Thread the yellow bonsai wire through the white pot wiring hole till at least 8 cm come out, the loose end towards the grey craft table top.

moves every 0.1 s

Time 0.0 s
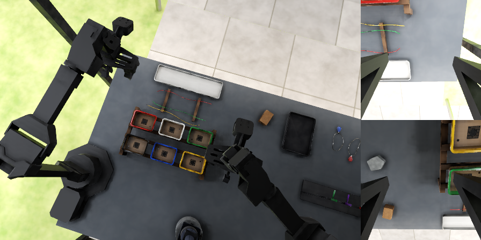C579 R537670245501600498407502537066 L453663317499600498408500538066

R501488499502500502500 L500493500502500499500
L502494500502501499500
L504496499501504498495
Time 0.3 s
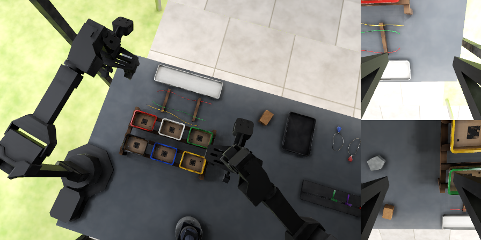C579 R537670245501600498407502537066 L453663317499600498408500538066

L511500497499509498500
L519505495498514497495
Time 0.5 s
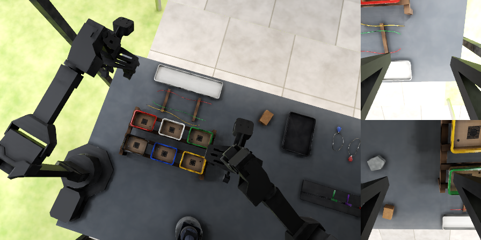C579 R537670245502600498407502537066 L454663317499600498409500541061

L527510492496519497500
L531512490495522496496
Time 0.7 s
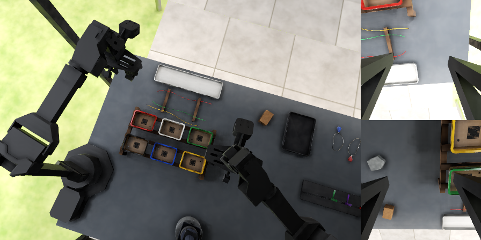C579 R537670245502600498407502537066 L457665316500600495413502549056

L532514490495524496500
L532515491495524496496
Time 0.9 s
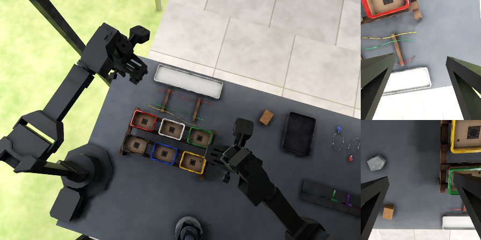C579 R537670245502600498407502537066 L461668314500600491420506559052

L531515491495523496500
L531514491495523495495
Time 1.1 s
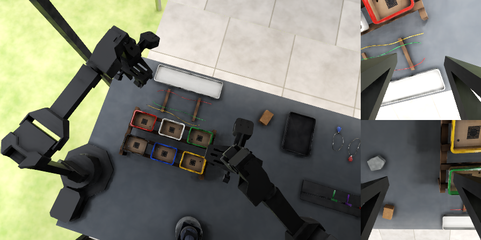C579 R537670245502600498407502537066 L466672313500599487428509569048

L531514491495523495500
L531514492495524495496
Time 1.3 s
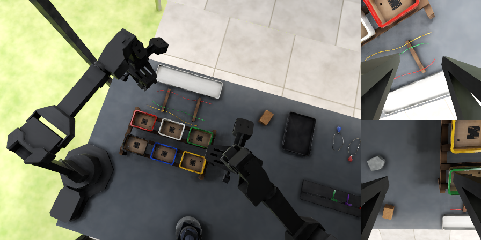C579 R537670245502600498407502537066 L470675311500599483437513577043

L531515492494524495500
L531515491494524496495
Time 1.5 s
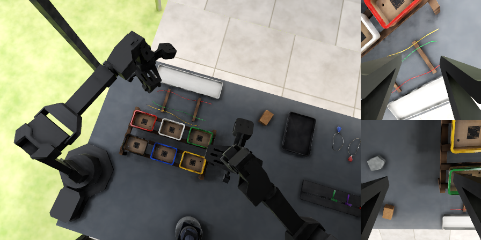C579 R537670245502600498407502537066 L474679310499598479448517584039

L530515491494523496500
L530515491495524496496
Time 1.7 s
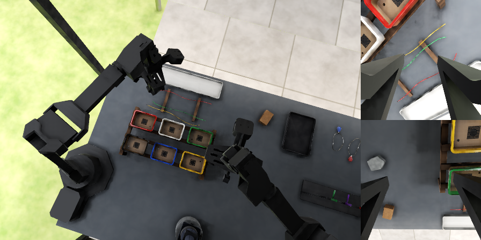C579 R537670245502600498407502537066 L478682308497597475460522589034

L529516491495524495500
L529517490494524495496
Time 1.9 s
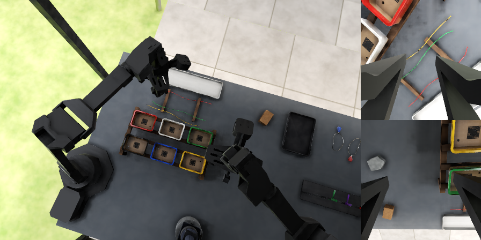C579 R537670245502600498407502537066 L482686307495596472472525593030

L529517490494523495500
L529517490494523496495
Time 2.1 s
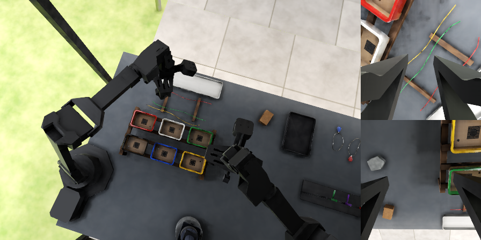C579 R537670245502600498407502537066 L486690305493595469485530594026

L529516490494524496500
L528517489494524495497
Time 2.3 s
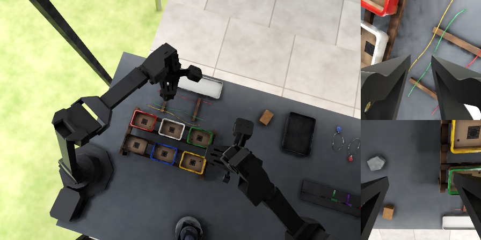C579 R537670245502600498407502537066 L490694304490594466497534594021

L527517489494524495500
L525518488494523495500
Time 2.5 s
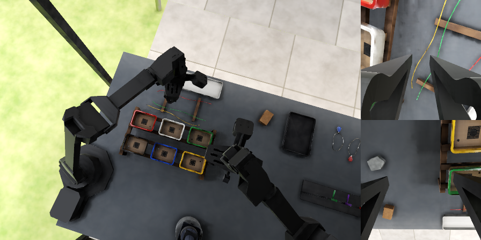C579 R537670245502600498407502537066 L494698302487592464510538592018

L523519488494523496500
L520520489494524495500
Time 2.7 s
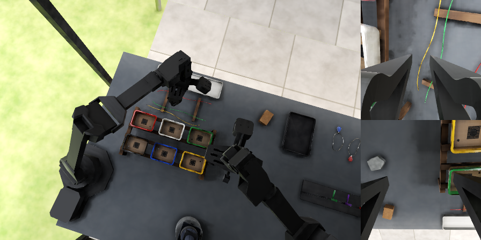C579 R537670245502600498407502537066 L497702300484591462522541589018

L518520489494523495500
L514520489495522495500
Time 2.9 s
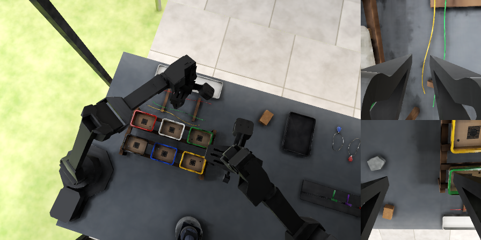C579 R537670245502600498407502537066 L499707298480590460534544583018

L510518490496518496500
L507515491498513497500
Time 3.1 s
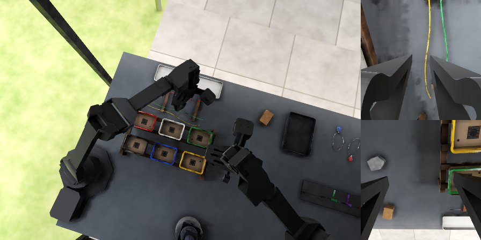C579 R537670245502600498407502537066 L500710297478589460541546579018

L505510494
L503504496
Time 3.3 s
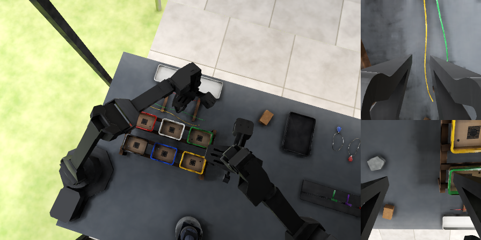C579 R537670245502600498407502537066 L501713296476589460547547575018

hold
hold
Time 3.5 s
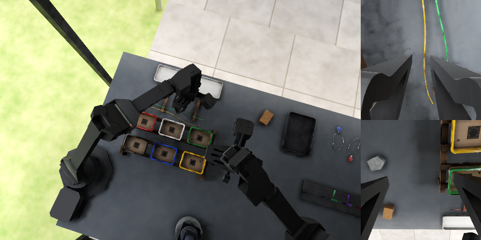C579 R537670245502600498407502537066 L501714295476589460548547575018

L502497498500502499497
L503499495
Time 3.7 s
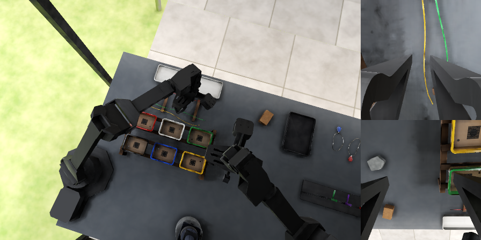C579 R537670245502600498407502537066 L501714295476589460548547575015

L503503491500501498500
L503509488500502498500
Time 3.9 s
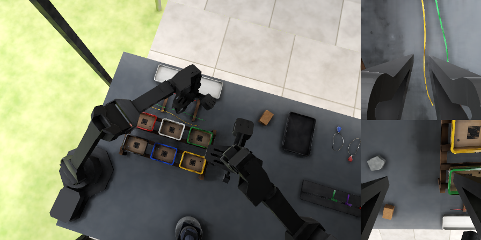C579 R537670245502600498407502537066 L501715295476588460548547574015

L504512486
L504509487502503497500
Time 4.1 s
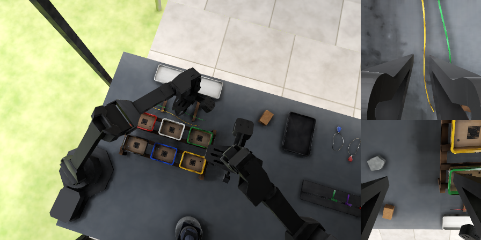C579 R537670245502600498407502537066 L501719293475588460548547574015

L503506490503503496497
L502503492
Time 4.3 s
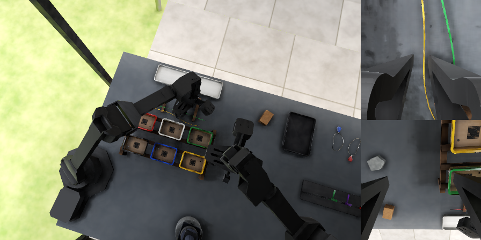C579 R537670245502600498407502537066 L500722291475588460549547573013

L502498495
L503494496
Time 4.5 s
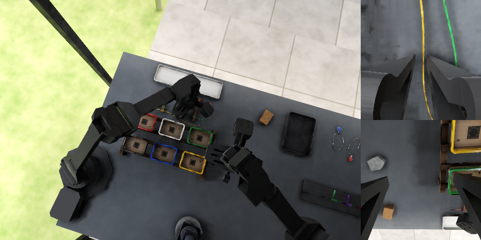C579 R537670245502600498407502537066 L500723290476589461550545574012

hold
L503495496501502498488
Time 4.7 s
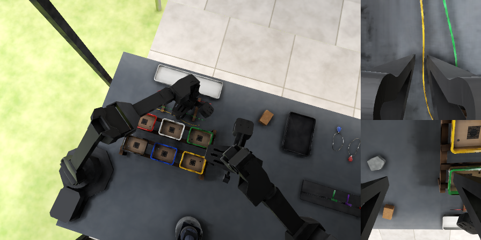C579 R537670245502600498407502537066 L500723290477589462550545574012

hold
hold
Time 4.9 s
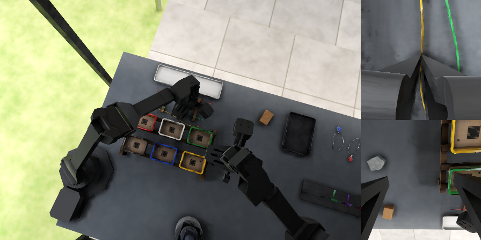C579 R537670245502600498407502537066 L500724290476589462550545574000

hold
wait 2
L505488504
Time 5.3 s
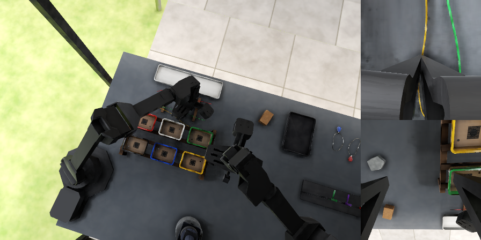C579 R537670245502600498407502537066 L500724290476589462550545574000

L506482510
L509468519
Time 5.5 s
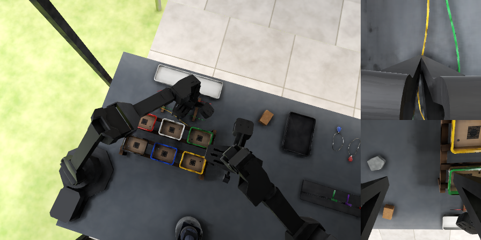C579 R537670245502600498407502537066 L501722290476589462551545573000

L511457527500499496500
L510449528497496491500
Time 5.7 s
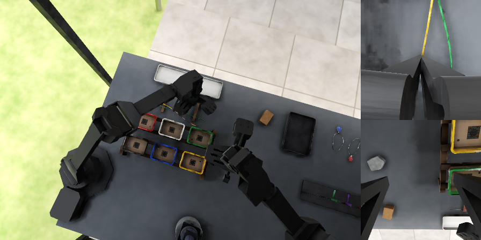C579 R537670245502600498407502537066 L502718293476589462551545573000

L508447524493493485500
L507447517491492480500
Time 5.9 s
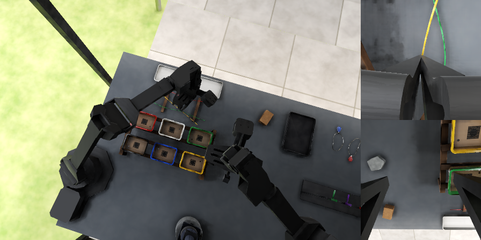C579 R537670245502600498407502537066 L503711297483588456551546573000

L507444511490491477500
L508437507491491474500
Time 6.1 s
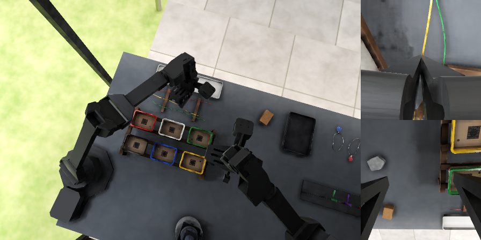C579 R537670245502600498407502537066 L504705298495586450552545572000

L506435503491491474500
L503437500491491475500
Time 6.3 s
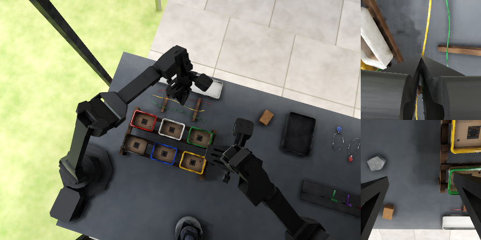C579 R537670245502600498407502537066 L505697298508583444554543572000

L501437499491490475500
L500438496490490475500
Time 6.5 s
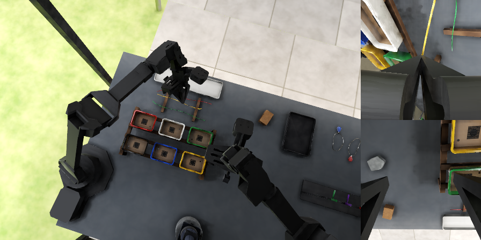C579 R537670245502600498407502537066 L505690298520577440555542572000

L499438494490490475500
L497439492490490475500
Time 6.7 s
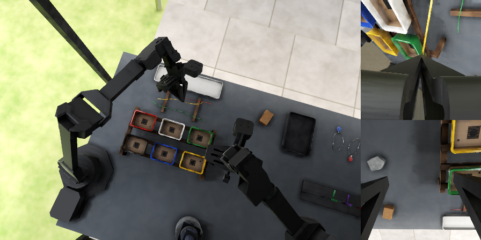C579 R537670245502600498407502537066 L505683297532570436556540572000

L496440490491490475500
L495440488491490476500
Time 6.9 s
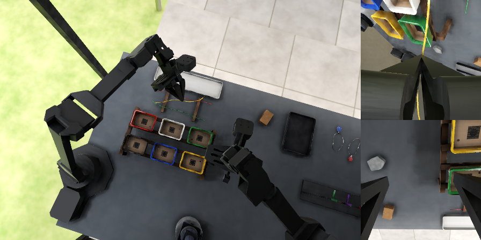C579 R537670245502600498407502537066 L504676296543561434557538573000

L494440486491490476500
L495440483490490476500
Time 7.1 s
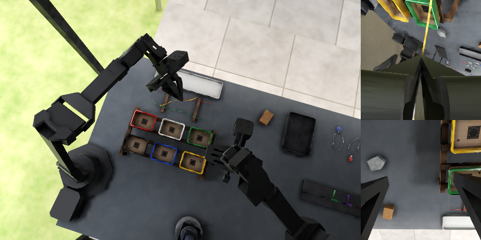C579 R537670245502600498407502537066 L503669293553552433557537574000

L495441481490490475500
L496444478490490475500
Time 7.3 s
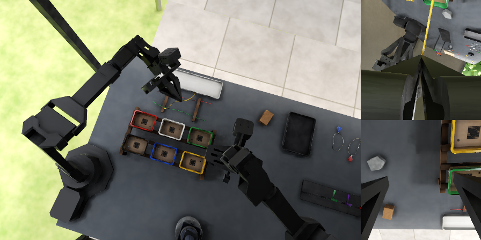C579 R537670245502600498407502537066 L503661291562540433557535574000

L498447475491490476500
L502452471491490477500
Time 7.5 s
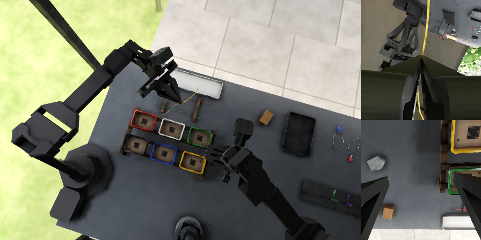C579 R537670245502600498407502537066 L503655287570529434557533575000

L506458468491491478500
L510474470494494483500
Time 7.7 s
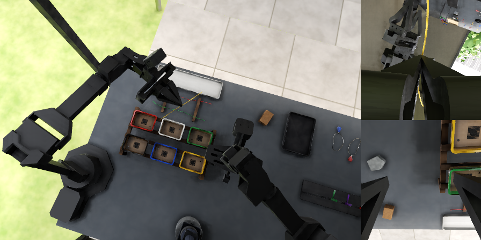C579 R537670245502600498407502537066 L504650283576517437556531576000

L513490474
L510500483
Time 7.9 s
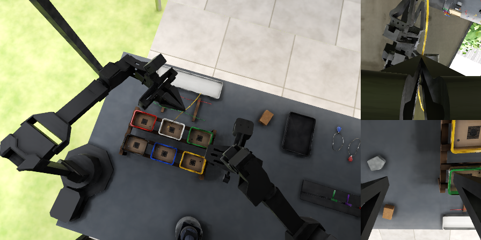C579 R537670245502600498407502537066 L506651279577513437557531576000

L505502491501499496500
L502499496
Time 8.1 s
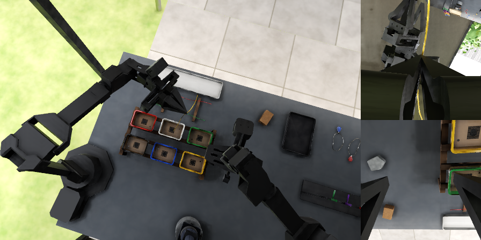C579 R537670245502600498407502537066 L507652278577512438557530576000

L501498498
hold
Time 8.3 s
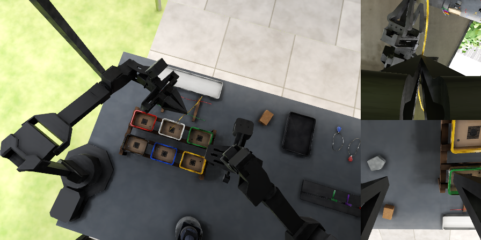C579 R537670245502600498407502537066 L507653278578512438557530577000

hold
hold
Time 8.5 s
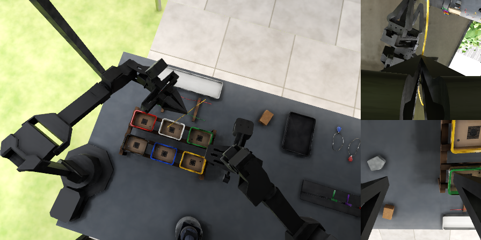C579 R537670245502600498407502537066 L507653278578512438557530577000

hold
L504494497501501498500
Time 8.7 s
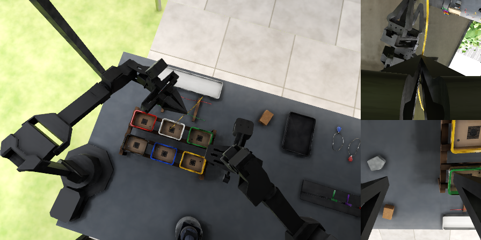C579 R537670245502600498407502537066 L507653278578512438557530577000

L507495495501502498500
L511495494500505497500
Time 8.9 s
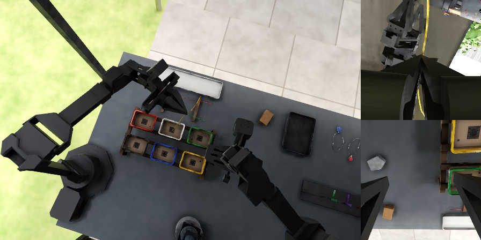C579 R537670245502600498407502537066 L507654278577512438557530576000

L514494492500508496500
L515495492499512494500
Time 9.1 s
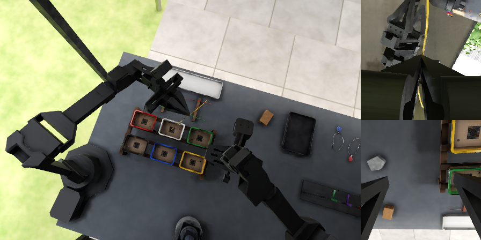C579 R537670245502600498407502537066 L509654277575511434560531574000

L514497491499516494500
L511501490498519493500
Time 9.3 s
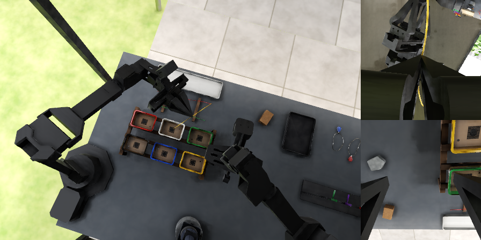C579 R537670245502600498407502537066 L511655276571509430565531569000

L508503490498521492500
L506506491498521492500
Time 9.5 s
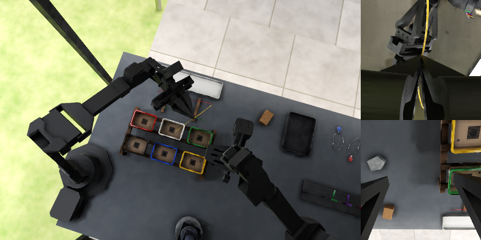C579 R537670245502600498407502537066 L512657274561505421575530559000

L504508492498520493500
L503511494499516494500
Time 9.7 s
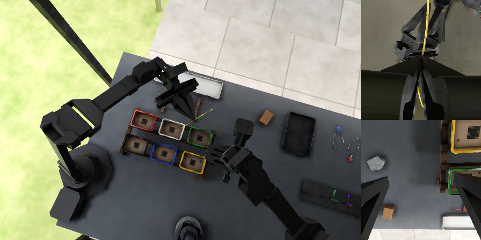C579 R537670245502600498407502537066 L513660274552502415581529550000

L502513497500512494500
L502511499
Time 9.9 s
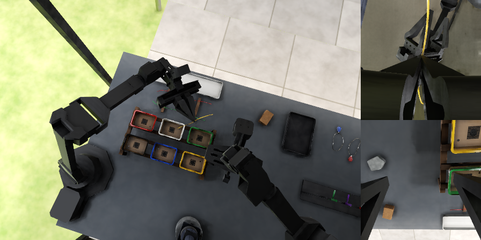C579 R537670245502600498407502537066 L513663273547500412585528545000

L502508500501504496500
L502503500
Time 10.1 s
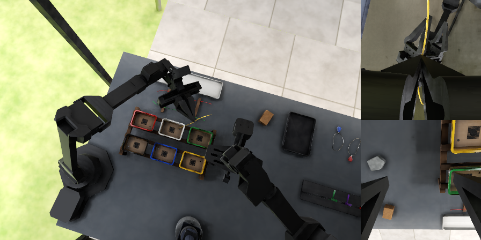C579 R537670245502600498407502537066 L513665274546499411585528544000

hold
L501495499
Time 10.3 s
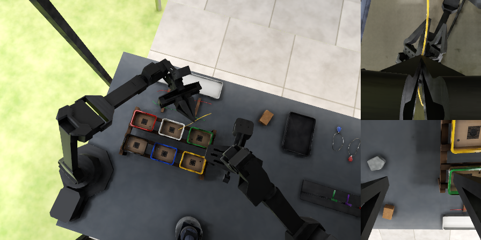C579 R537670245502600498407502537066 L513666274546499411586528544000

hold
hold
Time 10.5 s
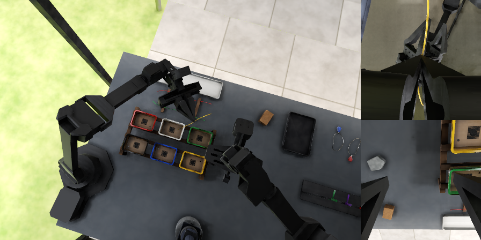C579 R537670245502600498407502537066 L513666274545499411586528544000

hold
hold
hold
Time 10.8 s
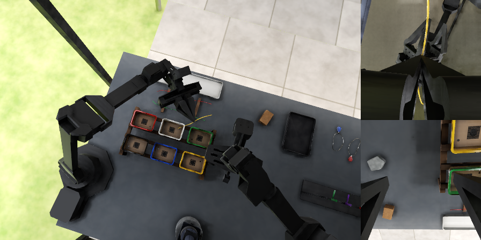C579 R537670245502600498407502537066 L513666274545499411586528544000

L503494496
L505495495
